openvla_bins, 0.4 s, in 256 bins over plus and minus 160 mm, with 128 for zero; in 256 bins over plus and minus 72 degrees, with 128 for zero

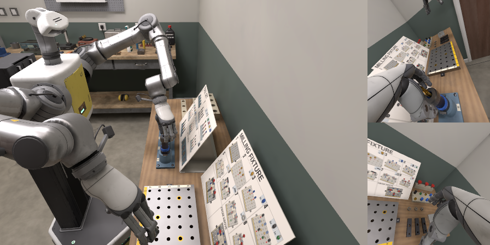R -119 217 473, -1 84 55, 86 28 -42, 104, tips 9 -10 133, 25 112 135, 7 113 135, -11 113 131. L -89 60 959, -1 84 55, -50 -48 72, 52, tips 13 -16 134, 25 -84 135, 6 -86 135, -11 -80 131. Base. Camera 735, 0 -84 -55

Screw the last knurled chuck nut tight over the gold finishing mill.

128 128 128 128 128 128 255 128 128 128 128 128 128 128 128 128 128 128 128 126 86 99 128 101 109 154 129 129 129 128 128 128 128 128 128 128 123 127 128 128 128
